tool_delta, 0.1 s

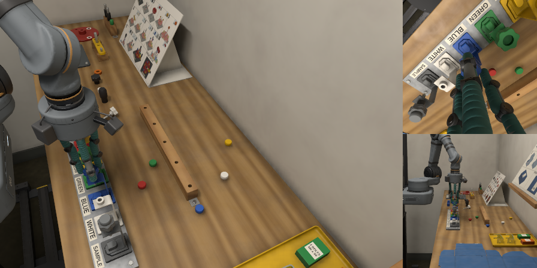R -234 534 437, 0 100 0, -46 -1 89, 30. Base. Camera 672, 3 69 73, 100 -4 0

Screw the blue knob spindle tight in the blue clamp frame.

R500500501501500557495 B500500500
